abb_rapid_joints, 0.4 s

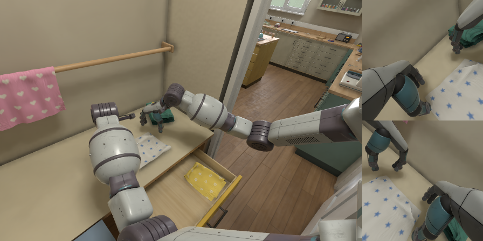R joints 42 16 -30 85 20 -75 19, 780 -97 887, -5 -1 -100, 98 17 -5, 94, tips 22 3 153, 29 117 155, 6 117 154. L joints 48 15 -28 73 27 -72 4, 829 117 886, -8 2 -100, -95 31 8, 56, tips 22 -20 153, 30 -96 155, 6 -96 155. Torso joints 563. Base. Camera 226 414 1526, 46 -64 -61, -75 -65 12
T_ROB_R: MoveAbsJ [42.3,16.2,-30.2,85.3,19.8,-75.4,18.6], vmax, fine, tool0;
T_ROB_R: g_MoveTo 93.9;
T_ROB_R: Set_thumb [21.5,2.9,153.3];
T_ROB_R: Set_index [29.5,117.3,154.8];
T_ROB_R: Set_middle [5.5,117.2,154.1];
T_ROB_L: MoveAbsJ [48.0,14.6,-28.1,73.5,27.0,-71.8,4.2], vmax, fine, tool0;
T_ROB_L: g_MoveTo 56.1;
T_ROB_L: Set_thumb [21.5,-19.7,153.4];
T_ROB_L: Set_index [29.7,-96.0,154.9];
T_ROB_L: Set_middle [6.0,-96.4,154.8];
Set_torso [563.5];
Set_base [0.0,0.0,0.0];

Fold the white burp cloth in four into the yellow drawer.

T_ROB_R: MoveAbsJ [39.5,19.6,-31.2,91.4,27.5,-72.2,8.8], vmax, fine, tool0;
T_ROB_R: g_MoveTo 62.8;
T_ROB_R: Set_thumb [21.5,19.6,153.4];
T_ROB_R: Set_index [29.4,101.0,154.6];
T_ROB_R: Set_middle [5.5,99.3,154.4];
T_ROB_L: MoveAbsJ [49.1,14.7,-29.3,72.5,35.2,-70.4,-8.0], vmax, fine, tool0;
T_ROB_L: g_MoveTo 56.0;
T_ROB_L: Set_thumb [21.3,-19.1,153.5];
T_ROB_L: Set_index [29.7,-96.0,155.1];
T_ROB_L: Set_middle [5.5,-96.5,155.1];
